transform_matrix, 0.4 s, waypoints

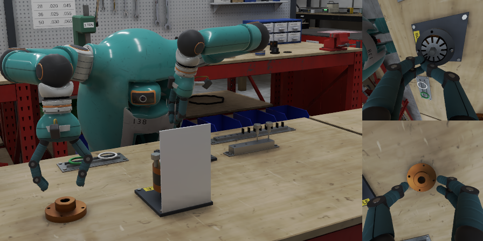R 650 -428 937, 14 -5 -99, -26 -96 1, 58, tips 0 -38 145, 12 37 146, -12 37 146. L 428 -46 972, -33 -4 -94, 93 -21 -31, 0, tips 0 5 144, 12 -5 146, -12 -2 145. Base. Camera 1627 -632 1320, -86 43 -26, 45 89 -2
right matrix: 0.955 -0.263 0.138 0.650 -0.258 -0.965 -0.049 -0.428 0.146 0.011 -0.989 0.937; gripper: 0.058; thumb: 0.000 -0.038 0.145; index: 0.012 0.037 0.146; middle: -0.012 0.037 0.146
left matrix: 0.183 0.927 -0.327 0.428 0.977 -0.208 -0.042 -0.046 -0.107 -0.311 -0.944 0.972; gripper: 0.000; thumb: 0.000 0.005 0.144; index: 0.012 -0.005 0.146; middle: -0.012 -0.002 0.145
base: 0.000 0.000 0.000

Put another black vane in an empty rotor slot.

right matrix: 0.955 -0.263 0.138 0.651 -0.258 -0.965 -0.049 -0.428 0.146 0.011 -0.989 0.937; index: 0.012 0.036 0.147; middle: -0.012 0.037 0.147
left matrix: 0.203 0.931 -0.305 0.424 0.975 -0.222 -0.030 -0.046 -0.096 -0.291 -0.952 0.968; thumb: 0.000 -0.005 0.139; index: 0.012 0.004 0.142; middle: -0.012 0.005 0.142
